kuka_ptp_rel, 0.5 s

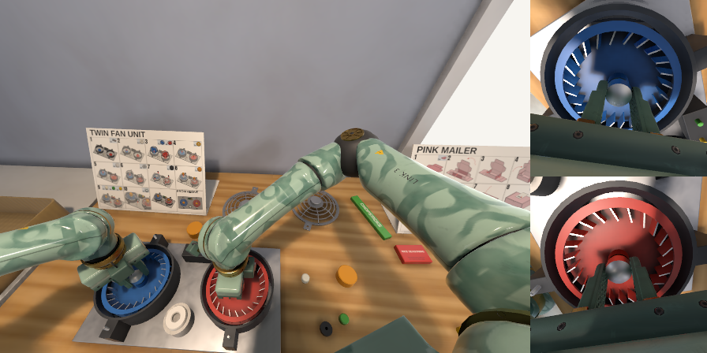R joints 89 14 -110 115 99 -87 62, 325 -20 872, 0 0 -100, 93 -38 0, 31. L joints 92 47 -111 110 101 -81 -63, 426 219 872, 0 0 -100, 47 -88 0, 30. Torso joints 342. Base. Camera 143 -28 1384, 70 -25 -67, -34 -94 0

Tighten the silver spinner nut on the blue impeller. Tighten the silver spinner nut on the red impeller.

R: PTP_REL {A1 2.42, A2 -0.96, A3 -2.39, A4 0.26, A5 -0.12, A6 3.22, A7 39.50}
R: GRIP(0.0)
L: PTP_REL {A1 -2.43, A2 0.61, A3 3.15, A4 0.19, A5 -0.22, A6 -2.36, A7 -38.75}
L: GRIP(0.4)
